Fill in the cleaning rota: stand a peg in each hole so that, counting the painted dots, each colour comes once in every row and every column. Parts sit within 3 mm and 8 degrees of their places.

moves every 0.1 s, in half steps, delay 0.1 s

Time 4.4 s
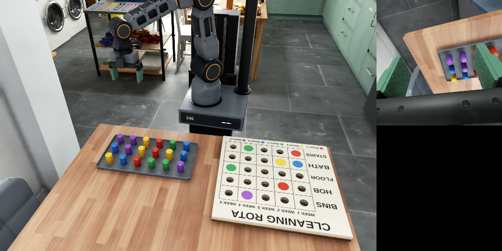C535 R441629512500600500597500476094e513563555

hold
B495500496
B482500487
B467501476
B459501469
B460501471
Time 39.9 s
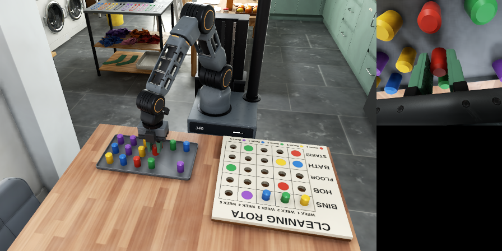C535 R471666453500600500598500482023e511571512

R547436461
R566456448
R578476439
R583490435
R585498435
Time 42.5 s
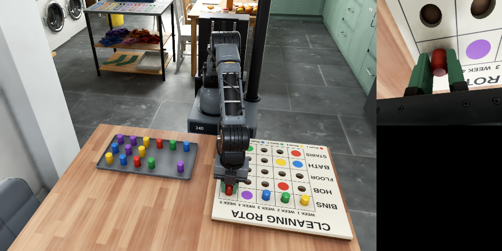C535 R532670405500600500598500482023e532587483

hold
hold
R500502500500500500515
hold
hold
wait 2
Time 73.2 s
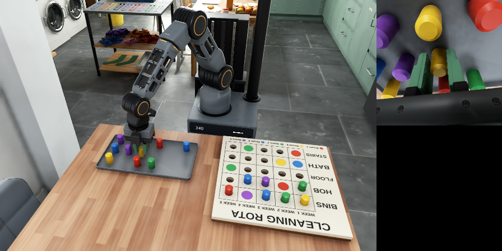C535 R458674456500600500598500482023e503575508

R500466500
R509444495
R525430487
R549436478
R573456467
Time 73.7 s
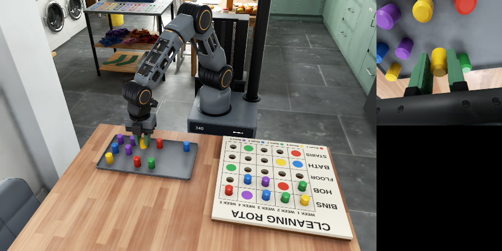C535 R461661454499600500598501482023e507572512

R585476460
R590488456
R592496455
R593500457
R591500458
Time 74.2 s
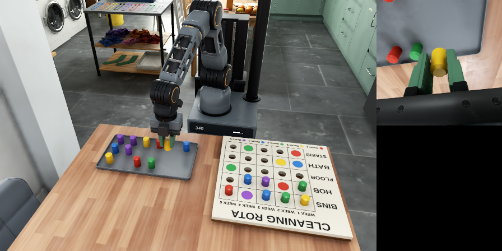C535 R486656442499600500598501482023e517569512

R591500458
R592502455
R592500455
R590502456
R590504456
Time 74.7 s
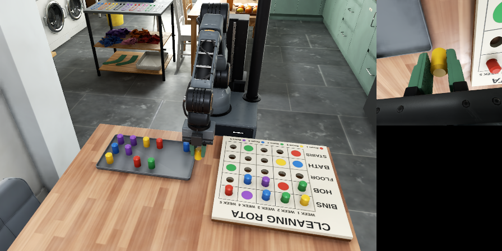C535 R511655430499600500598501482023e524570507

R589512459
R585520460
R569528468
R542536480
R520530491499500498500
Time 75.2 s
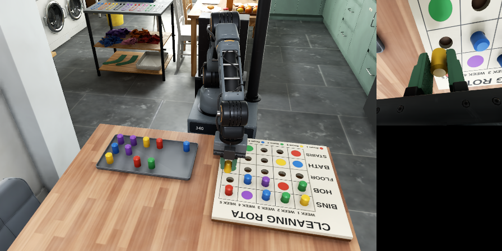C535 R533661420499600500598501482023e532575498

R505514496
hold
hold
hold
R500512500
R498524501
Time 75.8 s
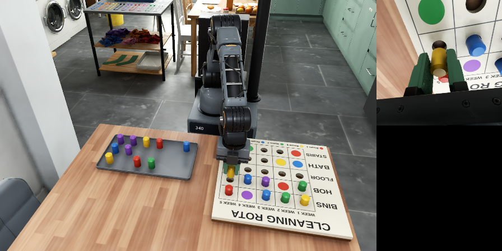C535 R534664419500600500598500482023e533577495

R498526501
R500522500
R500520500
R500518500
R500510500
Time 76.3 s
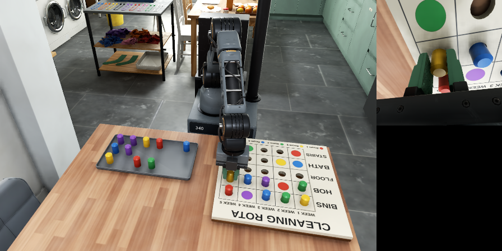C535 R534670419500600500598500482023e533579493

hold
hold
R500500500500500500515
hold
hold
hold
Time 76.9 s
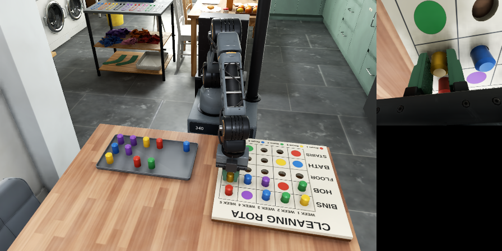C535 R534671419500600500598500482028e533579493

hold
hold
R500488500
R500466500
R486450507
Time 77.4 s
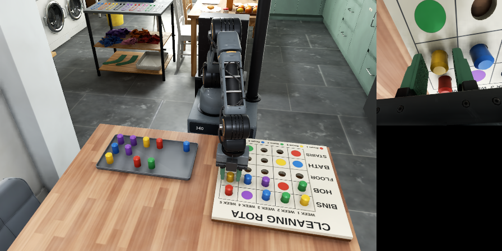C535 R534669419500600500598500482038e533579493

R460444523
R435454537
R421470546
R414486551
R411496554
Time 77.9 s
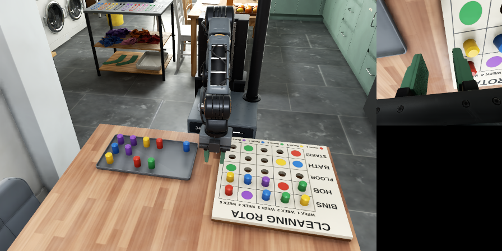C535 R519658428500600500598500482038e528572503

R411500554
R411500552
R411500552
R411500552
R412500552
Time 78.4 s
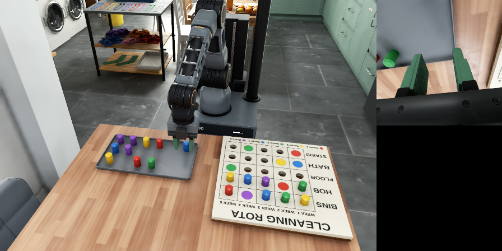C535 R495657443500600500598499482038e521568513

R412500552
R411502554
R411502552
R411504552
R411506552
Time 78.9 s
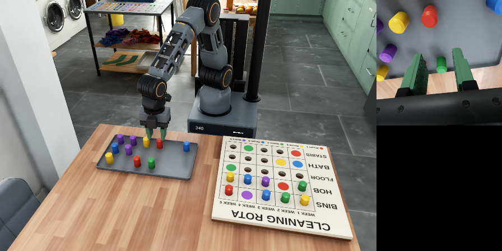C535 R470658458500600499598499482038e515568518

R412510552
R415518548
R431526538
R454532526
R475524513
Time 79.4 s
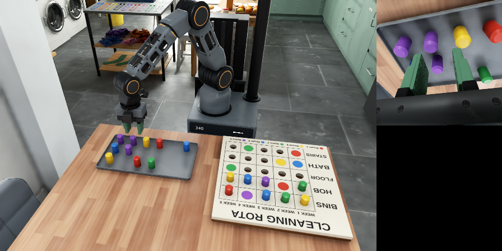C535 R449662471500600500598500482038e506570519

R491512505
R498504501
hold
hold
R502518499
R503536501
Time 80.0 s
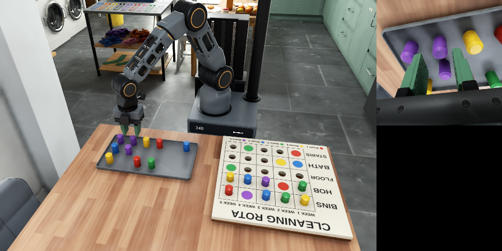C535 R447665472500600500598500482038e503572517

R500540500
R500534500
R502520499
hold
hold
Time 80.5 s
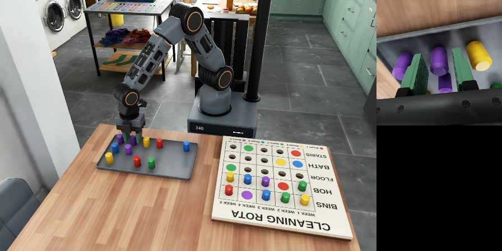C535 R447674472500600500598500482038e500573515

hold
R500500500500498500462
hold
hold
hold
hold
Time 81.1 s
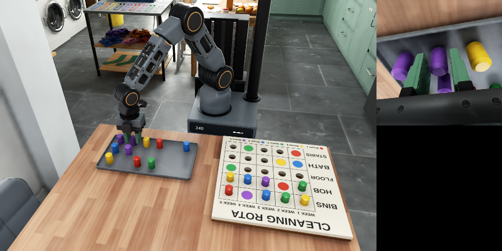C535 R447674472500600500598500483027e500573515

hold
R500486500
R498462501
R511440496
R534428489
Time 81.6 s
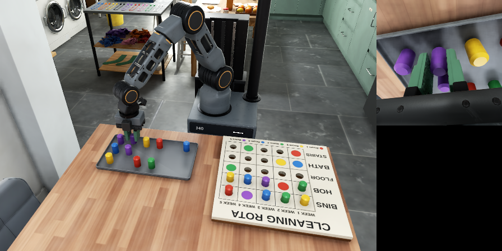C535 R447670472500600500598500483023e501572516

R561436480
R583458471
R596478467
R603490466
R603498466
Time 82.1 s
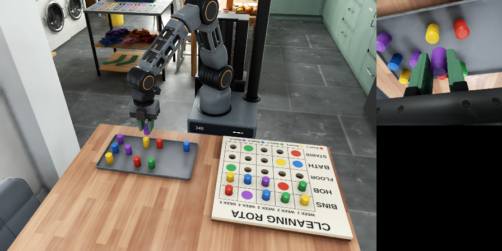C535 R465656466499600500598501483023e515566522

R603500466
R605502466
R604500464
R602500464499502498500
R602502464
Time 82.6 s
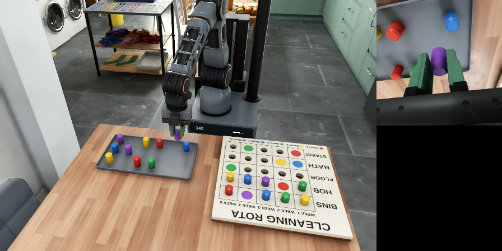C535 R494655456499600500598501483023e524565524

R605502466
R604500464
R602500464
R602502464
R604502464
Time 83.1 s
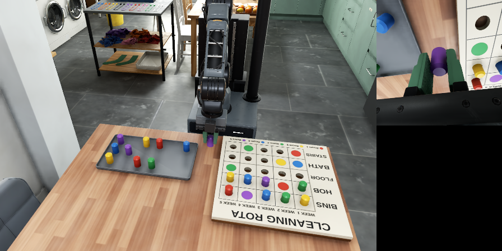C535 R525655445500600500598500482023e530565519

R604502464
R604502464
R604502464
R604500464
R604500464
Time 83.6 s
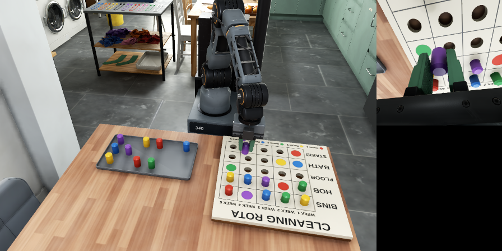C535 R554655436500600500598500482023e539570509

R604504464
R604506464
R602510464
R598520466
R581532472
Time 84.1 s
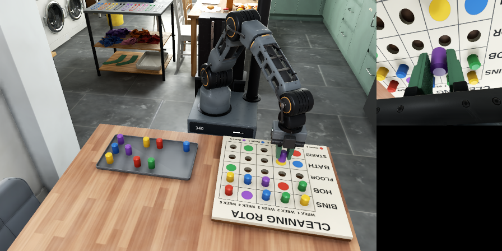C535 R579656427500600500598500482023e549576500

R553540481
R524532491
R508516497
hold
hold
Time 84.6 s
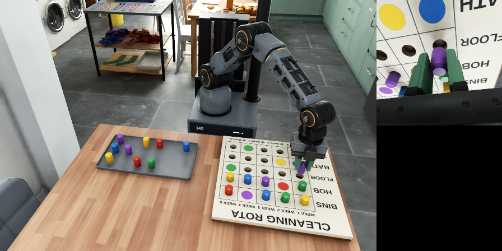C535 R592663423500600500598500482023e556584493

hold
R501514497
R501526497
R499526498
R500522500
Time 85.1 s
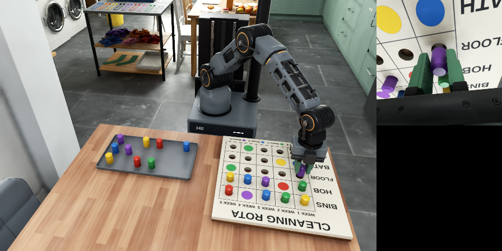C535 R592667422500600500598500482023e556585492

R501520502
R500520500
R499514498
hold
hold
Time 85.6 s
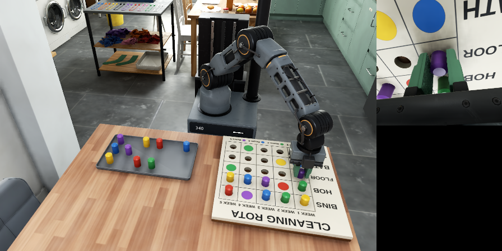C535 R592671422500600500598500482023e557586491

R500502500500500500515
hold
hold
hold
hold
hold
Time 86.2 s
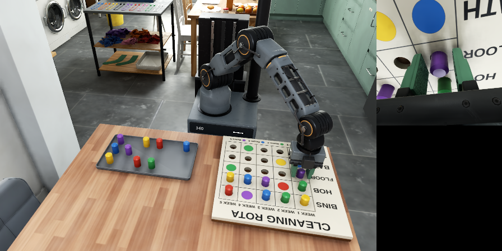C535 R592671422500600500598500482038e557586491

R500486500
R498464501
R481448505
R450444510
R423454516
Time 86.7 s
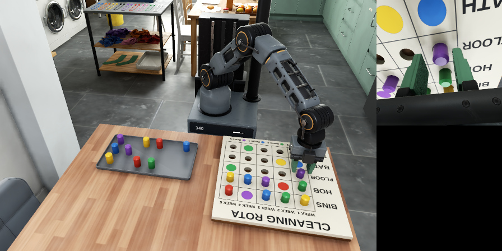C535 R591665423500600500598500482038e555583493

R406472522
R400486524
R396496525
R396500524
R396500524
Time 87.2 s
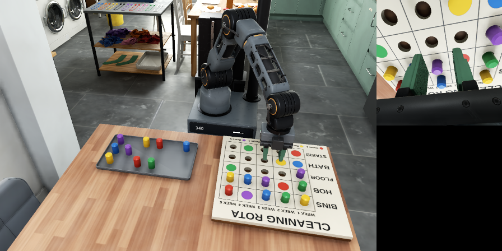C535 R565657429501600500598499482038e543573503

R396500524501500502500
R396500525
R396500524
R396500524
R396500524
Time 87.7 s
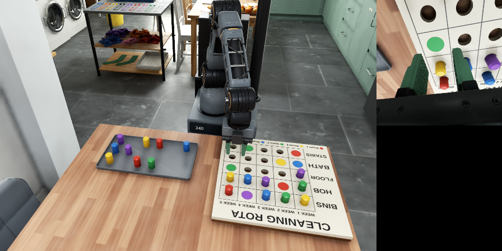C535 R537657436501600500598499482038e533568511

R396500524
R396500524
R396500524
R396502524
R396502524
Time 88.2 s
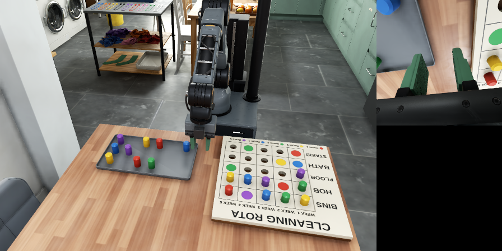C535 R508657443501600500598499482038e525567515

R396500524
R395500522
R395500522
R396502524
R396502524
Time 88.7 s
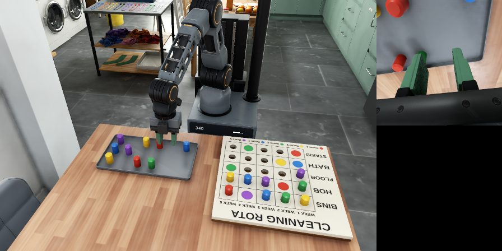C535 R477657450501600500598499482038e514569514

R395502522
R393504522
R394506524
R398512523
R401518521
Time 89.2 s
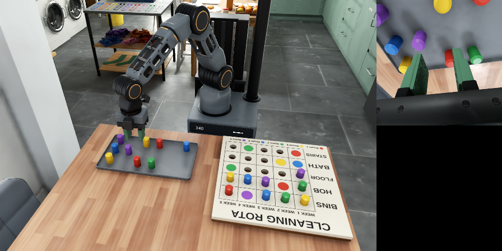C535 R451658456500600500598499482038e504573512

R417524518
R442532511
R470528505
R488514502
hold
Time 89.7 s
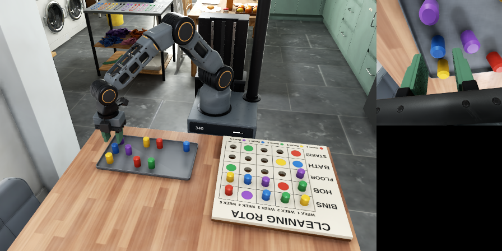C535 R432665461500600500598500482038e492580509

hold
hold
R502518499
R504534499
R502540499
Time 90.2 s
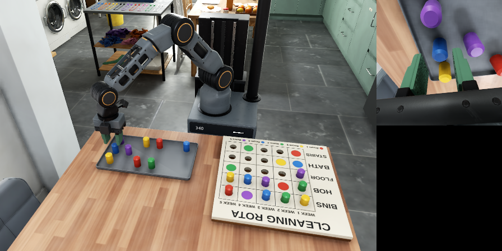C535 R432668461500600500598500482038e492581509

R500534500
R500520500
hold
hold
hold
hold
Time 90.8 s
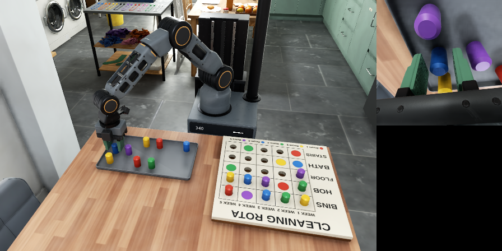C535 R432673461500600500598500482038e490583507

R500500500500498500462
hold
hold
hold
hold
hold
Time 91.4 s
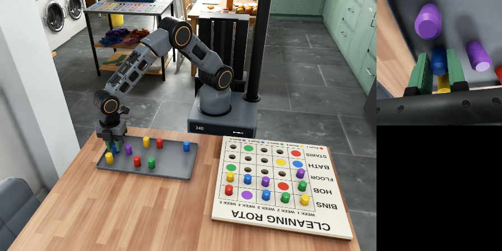C535 R432673461500600500598500483023e490583507

R500486500
R500464500
R512442498
R533428492
R561434486
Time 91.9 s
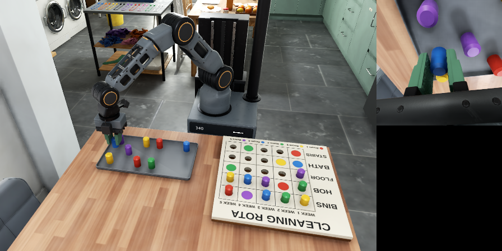C535 R434664460500600500598500483023e493580509

R586456479
R598478477
R604492476
R604498476
R604500475
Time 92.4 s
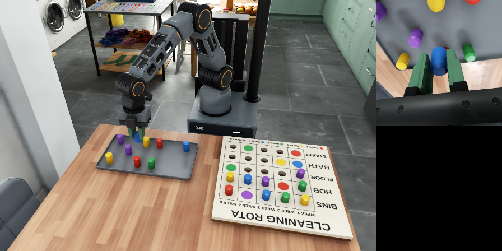C535 R459655454499600500598501483023e507571513

R605500474
R606500476
R604500476
R604502475
R604502475
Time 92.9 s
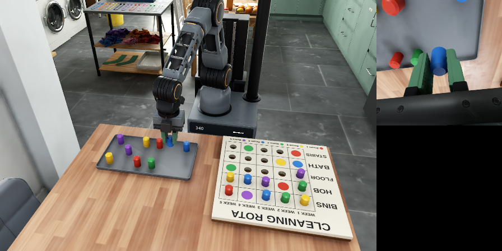C535 R488655447499600500598501483023e519567516

R604500475
R604500475499502498500
R605500474
R605500474
R605502474
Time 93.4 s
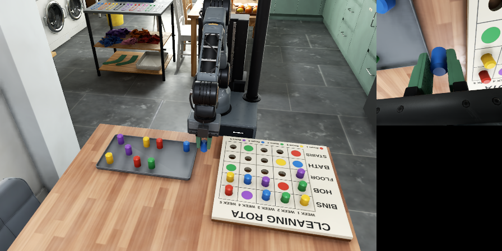C535 R520655440500600500598500482023e528567515

R605502474
R604502475
R604500475
R605500472
R605502472
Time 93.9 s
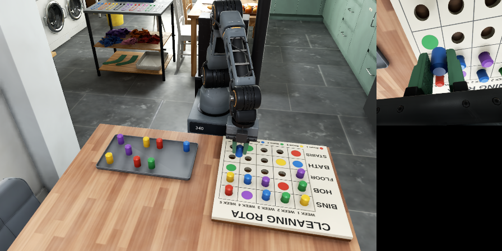C535 R545655433500600500598500482023e535569510

R605506474
R604512475
R599520474
R580530479
R551538488
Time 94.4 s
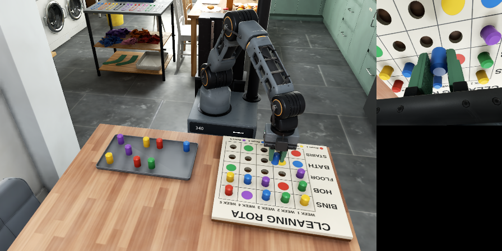C535 R573658426500600500598500482023e545575501

R525532493
R509516497
R502502499500500500500
hold
R500500500
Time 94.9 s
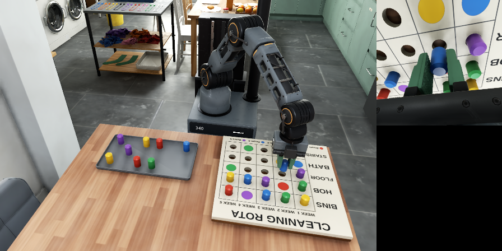C535 R578663425500600500598500482023e549579497

R500508500
R500518500
R499526498
R500526500
R500522500
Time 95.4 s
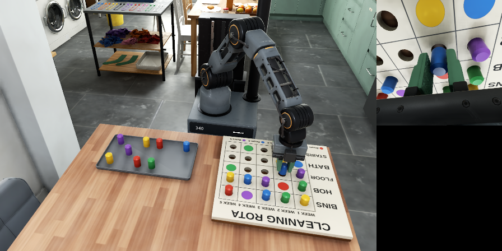C535 R578668425500600500598500482023e550580495

R500518500
R500512500
R498506501
hold
hold
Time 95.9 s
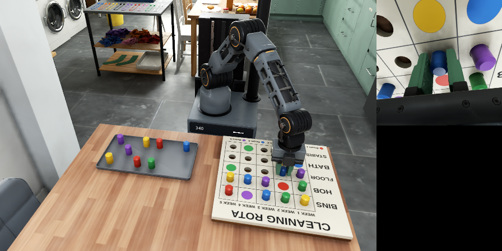C535 R578671425500600500598500482023e550581494

R500500500
R500500500500500500515
hold
hold
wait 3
R500488500
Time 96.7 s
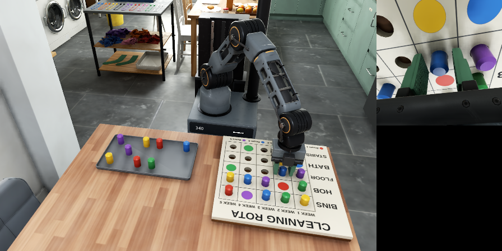C535 R578671425500600500598500482038e550581494

R500466500
R485450506
R457444516
R429454528
R413472534
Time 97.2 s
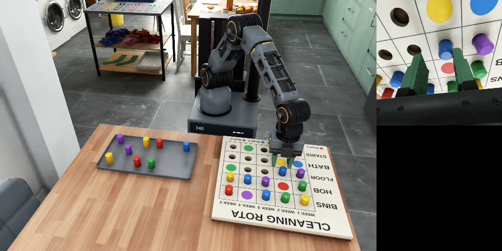C535 R574661427500600500598500482038e547576499

R407486536
R405494537
R403498538
R403500538
R403502538
